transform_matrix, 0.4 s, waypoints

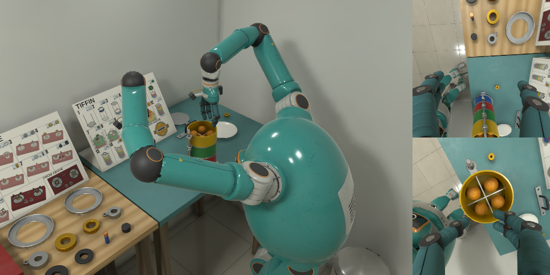R 337 -94 1118, -1 -1 -100, 75 -66 0, 41, tips 0 -30 145, 12 29 147, -12 28 147. L 464 203 1149, 1 0 -100, 90 -43 1, 126, tips 0 75 146, 12 -74 147, -12 -74 147. Base. Camera -191 1120 1945, 34 -75 -57, -91 -41 0
right matrix: 0.665 0.747 -0.005 0.337 0.747 -0.665 -0.011 -0.094 -0.012 0.004 -1.000 1.118; gripper: 0.041; thumb: 0.000 -0.030 0.145; index: 0.012 0.029 0.147; middle: -0.012 0.028 0.147
left matrix: 0.428 0.904 0.011 0.464 0.904 -0.428 -0.002 0.203 0.003 0.010 -1.000 1.149; gripper: 0.126; thumb: 0.000 0.075 0.146; index: 0.012 -0.074 0.147; middle: -0.012 -0.074 0.147
base: 0.000 0.000 0.000

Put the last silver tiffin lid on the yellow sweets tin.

right matrix: 0.665 0.747 -0.005 0.348 0.747 -0.665 -0.012 -0.106 -0.012 0.004 -1.000 1.118; gripper: 0.060; thumb: 0.000 -0.043 0.145; index: 0.012 0.041 0.147; middle: -0.012 0.041 0.147
left matrix: 0.436 0.900 0.004 0.464 0.900 -0.436 0.005 0.203 0.006 0.001 -1.000 1.149; thumb: 0.000 0.075 0.145; index: 0.012 -0.073 0.147
